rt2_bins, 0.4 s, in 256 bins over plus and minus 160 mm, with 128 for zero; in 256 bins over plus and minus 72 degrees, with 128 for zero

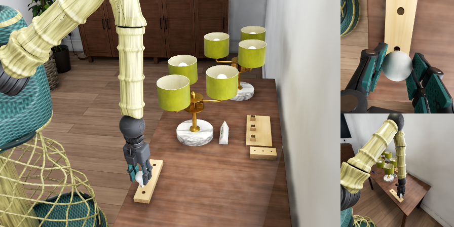R 394 -504 109, 0 0 -100, 62 -78 0, 42. Base. Camera 144 -1369 937, 35 77 -53, 89 -46 -7

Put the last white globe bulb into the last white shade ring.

0 128 128 132 128 128 128 165 128 128 128
